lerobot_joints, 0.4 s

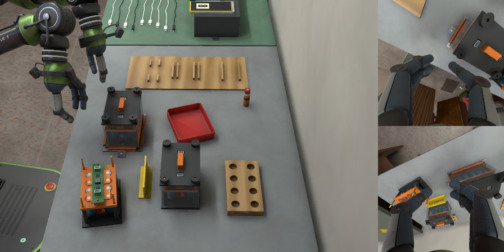R joints -14 6 106 -43 -112 -82, 513 -190 171, 18 0 -98, 11 99 2, 34, tips 0 -26 146, 12 25 146, -12 25 147. L joints -23 8 101 21 -75 147, 517 2 150, 0 2 -100, 56 -83 -2, 29, tips 0 24 145, 12 -23 146, -12 -22 146. Torso joints 783. Base. Camera 983 -1060 1004, -14 71 -69, 98 19 0
{"right_j1.pos": -14.3, "right_j2.pos": 6.4, "right_j3.pos": 106.1, "right_j4.pos": -43.4, "right_j5.pos": -112.1, "right_j6.pos": -82.4, "right_grip.pos": 27, "right_thumb_x.pos": 0.0, "right_thumb_y.pos": -26.1, "right_thumb_z.pos": 145.7, "right_index_x.pos": 11.5, "right_index_y.pos": 24.6, "right_index_z.pos": 146.5, "right_middle_x.pos": -11.5, "right_middle_y.pos": 25.4, "right_middle_z.pos": 147.0, "left_j1.pos": -22.6, "left_j2.pos": 8.3, "left_j3.pos": 100.7, "left_j4.pos": 20.5, "left_j5.pos": -75.4, "left_j6.pos": 147.3, "left_grip.pos": 23, "left_thumb_x.pos": 0.0, "left_thumb_y.pos": 23.7, "left_thumb_z.pos": 145.4, "left_index_x.pos": 11.5, "left_index_y.pos": -22.9, "left_index_z.pos": 146.4, "left_middle_x.pos": -11.5, "left_middle_y.pos": -22.3, "left_middle_z.pos": 146.0, "t1.pos": 783.3, "forward.pos": 0.0, "left.pos": 0.0, "turn_left.pos": 0.0}

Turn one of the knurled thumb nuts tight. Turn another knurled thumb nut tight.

{"right_j1.pos": -10.4, "right_j2.pos": 20.2, "right_j3.pos": 87.4, "right_j4.pos": -25.1, "right_j5.pos": -113.3, "right_j6.pos": -38.9, "right_grip.pos": 24, "right_thumb_x.pos": 0.0, "right_thumb_y.pos": -24.2, "right_thumb_z.pos": 145.7, "right_index_x.pos": 11.5, "right_index_y.pos": 23.4, "right_index_z.pos": 146.5, "right_middle_x.pos": -11.5, "right_middle_y.pos": 22.4, "right_middle_z.pos": 147.0, "left_j1.pos": -24.7, "left_j2.pos": 15.1, "left_j3.pos": 91.3, "left_j4.pos": 16.0, "left_j5.pos": -69.4, "left_j6.pos": 155.8, "left_grip.pos": 23, "left_thumb_x.pos": 0.0, "left_thumb_y.pos": 23.7, "left_thumb_z.pos": 145.3, "left_index_x.pos": 11.5, "left_index_y.pos": -22.4, "left_index_z.pos": 146.3, "left_middle_x.pos": -11.5, "left_middle_y.pos": -22.5, "left_middle_z.pos": 146.0, "t1.pos": 783.3, "forward.pos": 0.0, "left.pos": 0.0, "turn_left.pos": 0.0}
